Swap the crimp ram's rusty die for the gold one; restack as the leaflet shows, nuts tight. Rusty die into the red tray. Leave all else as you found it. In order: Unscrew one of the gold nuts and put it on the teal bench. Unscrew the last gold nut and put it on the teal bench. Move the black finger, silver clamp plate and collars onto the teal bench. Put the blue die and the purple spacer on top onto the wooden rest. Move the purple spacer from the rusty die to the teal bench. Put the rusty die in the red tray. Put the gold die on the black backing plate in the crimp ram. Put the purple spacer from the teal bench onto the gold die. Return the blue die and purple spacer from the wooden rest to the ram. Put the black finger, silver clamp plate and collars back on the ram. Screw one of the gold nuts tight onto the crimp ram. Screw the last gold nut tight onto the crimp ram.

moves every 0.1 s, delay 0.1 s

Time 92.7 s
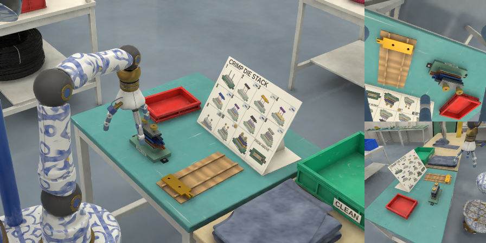C533 R463753625500600500454500589142t500418647i571541647m429541647e423676555

hold
R500497500
R500490500e500491500
R500482500e500482500
R500477500e500478500
R500475500e500479500
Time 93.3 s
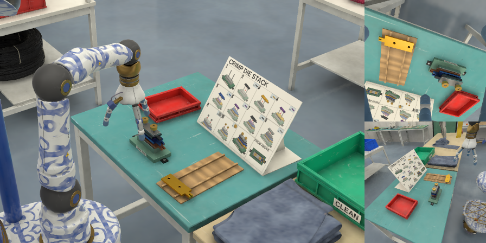C533 R463748625500600500454500589142t500418647i571541647m429541647e423673555

R500476500e500479500
R500479500e500479500
R500483500e500479500
R500489500e500482501
hold
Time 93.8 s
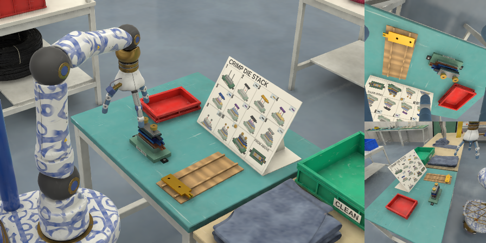C533 R463736625500600500454500589142t500418647i571541647m429541647e423661555

hold
hold
hold
hold
B500502501
B502507502
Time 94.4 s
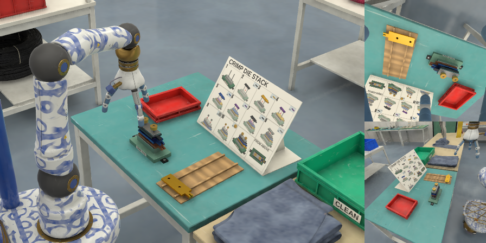C533 R463736625500600500454500589142t500418647i571541647m429541647e423659555

B505516505
B507525509
B509534511
B511541513
B512547516
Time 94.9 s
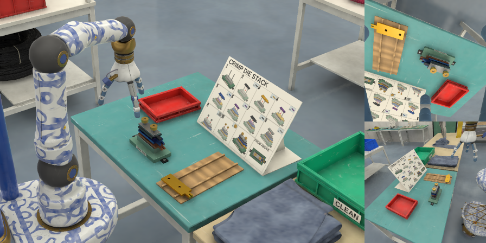C533 R457736640500600500451500587142t500418647i571541647m429541647e420659566

B514552518
B515556518
B515558519
B515559519
B515557519
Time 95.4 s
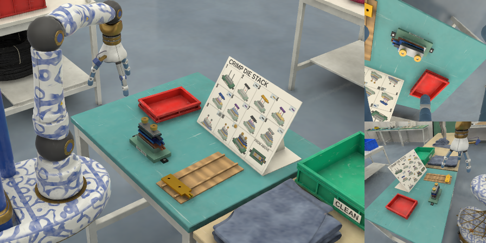C533 R444736673500600500445500584142t500418647i571541647m429541647e412659596

B515555518
B513550517
B512545515
B510539513
B508531510
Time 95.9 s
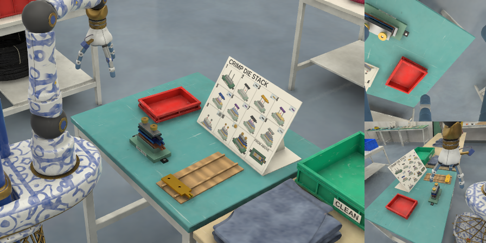C533 R429736702500600500440500580142t500418647i571541647m429541647e402659625

B506522507
B504512504
hold
hold
hold
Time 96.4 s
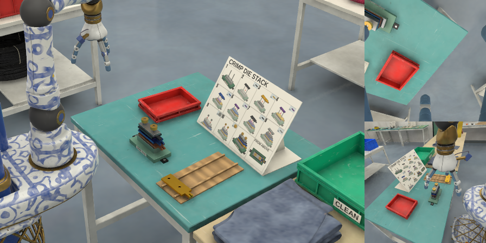C533 R424736711500600500439500579142t500418647i571541647m429541647e397659635

hold
hold
hold
R502501499500505500500t500504500i496498500m504498500
R504504499500511500500t500510500i492495500m508495500
R508507497500521500500t500512500i490494500m510494500
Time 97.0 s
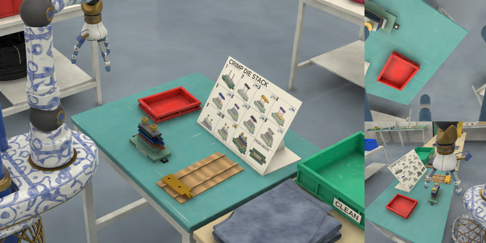C533 R425736710500600500441500581142t500419647i570540647m430540647e397659635

R511510496500531500500t500510500i491495500m509495500
R514513495500540500500t500507500i491495500m509495500
R516516495500546500500t500505500i491495500m509495500
R517517494500549500500t500505500i491495500m509495500
R517516494500549500500t500506500i491495500m509495500
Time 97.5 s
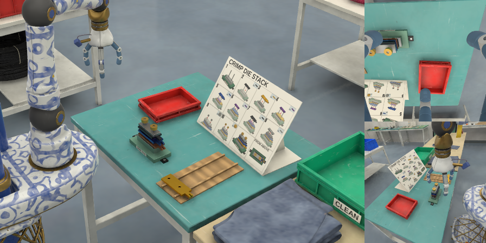C533 R431742708500600500499500600112t500434647i555532647m445532647e399659636

R517516493500549499500t500507500i491495500m509495500
R517516494500549499500t500508500i491494500m509494500
R517516494500549500500t500508500i490494500m510494500
R518516494501549500500t500508500i490494500m510494500
R517516494501549499500t500508500i489494500m511494500
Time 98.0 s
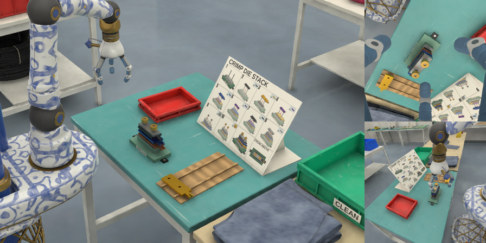C533 R440752705499600499580501560084t500445647i541524647m459524647e402659640

R517516493500549499500t500508500i489494500m511494500
R517516493500549500500t500511500i489494500m511494500
R517516494500549500500t500512499i495497499m505497499
R517516494500549500500t500513499i496497499m504497499
R517517494500549499500t500509500i499499500m501499500
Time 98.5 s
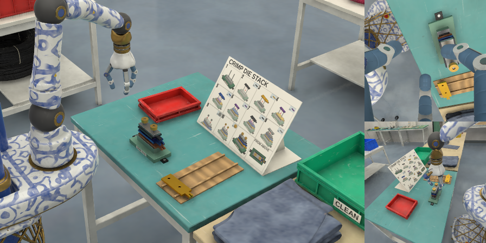C533 R450761702499600500596501472051t500460647i526515647m473515647e406661644

R517516494500549499500t500508498i486492495m514492495
R517516494500549500500t500501500i499500500m501500500
R517516494500549500500t500502500i498499500m502499500
R517516494500549499500t500515495i486492493m514492493
R517516494500549499500t500500501i503502501m497502501e506506515
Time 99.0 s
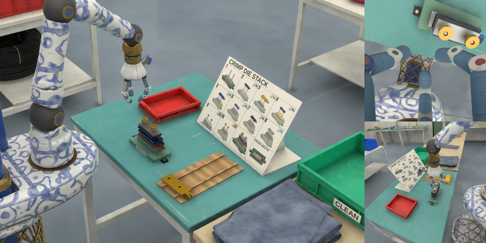C533 R459770699499600500535500406036t500470646i521512645m479512645e411663651

R517516494500547499500t500498501e505506516
R515514495500542499500
R513512495500536500500
R508508496500526500500
R505505498500515499500
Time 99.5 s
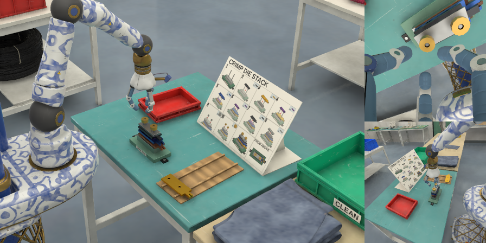C533 R468778696499600500454499411038t500472646i523514646m477514646e414666659

R502502499500507499500
hold
hold
hold
hold
R499506500t500501500i498498499m502498499
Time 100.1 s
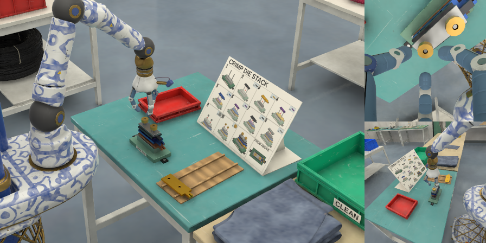C533 R469779696500600500442500419039t500472646i524514646m476514646e415667660

R498513501t500509497i487493495m513493495
R497518501t500502500i497498499m503498499
R496521501t500510497i488493495m512493495
R498519500t500496502i506504503m494504503
R499515500501500500500
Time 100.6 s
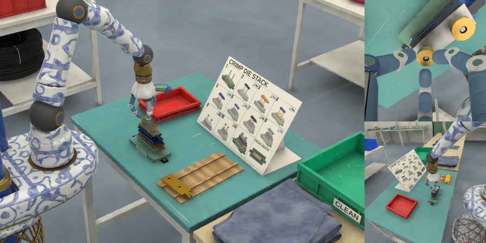C533 R468788696500600499442500419019t500480644i514508643m486508643e417669664

R500510500i511506505m491505504
Ri513507507m489506505
Ri515508507m488507505
Ri517509508m486508506
R499508501t500497500i522511509m492505502
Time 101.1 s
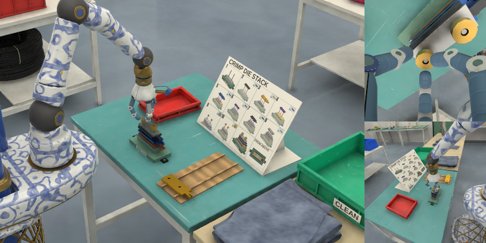C533 R468788696500600500442500419030t500474647i513508640m477514647e418669664

R499502501t500496500i526513510m498501500
R500497500t500497500i528515511m501499499
R501492498500499500500i529516509
R501489498i510506502
R500491499500499500500i492496497
